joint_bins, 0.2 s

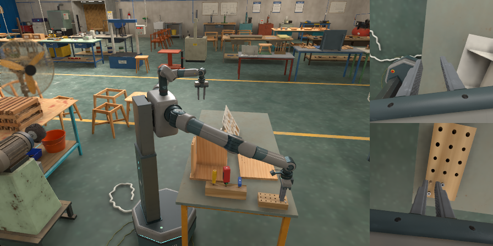R joints 80 63 -108 40 -72 70 5, 566 -773 83, 0 0 -100, 51 86 0, 16. L joints 107 64 -96 104 -80 97 115, 557 418 347, 0 0 -100, 96 -26 0, 42. Torso joints 744. Base. Camera -446 -1708 1220, 33 84 -44, 93 -37 -1

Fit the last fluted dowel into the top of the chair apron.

122 124 130 121 131 126 124 32 128 128 128 128 128 128 128 83 128 128 128 128
